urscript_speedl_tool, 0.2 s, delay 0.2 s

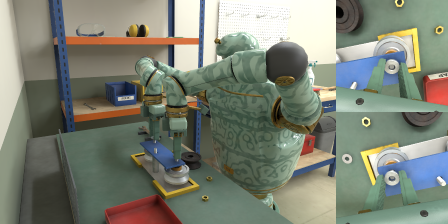R -51 320 868, 2 100 -1, 45 -1 -89, 25. L 28 323 716, 1 100 0, 5 0 -100, 23. Base. Camera 446, 0 26 97, 100 0 0

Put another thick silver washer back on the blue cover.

speedl(in_tool([0.003, -0.002, 0.030, 0.00, 0.00, 0.00]), a=5) # right
rq_move(254) # right
speedl(in_tool([0.001, -0.003, 0.028, 0.00, 0.00, 0.00]), a=5) # left
rq_move(255) # left
set_base([0.000, 0.000, 0.00])
